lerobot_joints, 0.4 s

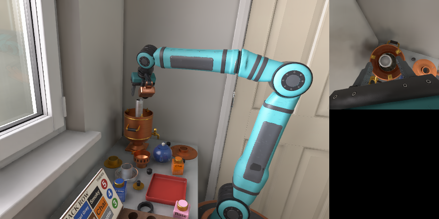R joints -17 -13 105 -25 69 -124, 600 71 324, 43 -28 -86, -55 -83 0, 64. Camera -66 806 558, 54 -79 -30, -81 -58 8
{"j1.pos": -16.9, "j2.pos": -12.9, "j3.pos": 104.8, "j4.pos": -25.2, "j5.pos": 68.9, "j6.pos": -124.5, "grip.pos": 58}

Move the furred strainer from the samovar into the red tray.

{"j1.pos": -16.7, "j2.pos": -12.8, "j3.pos": 108.5, "j4.pos": -25.9, "j5.pos": 65.4, "j6.pos": -122.9, "grip.pos": 58}
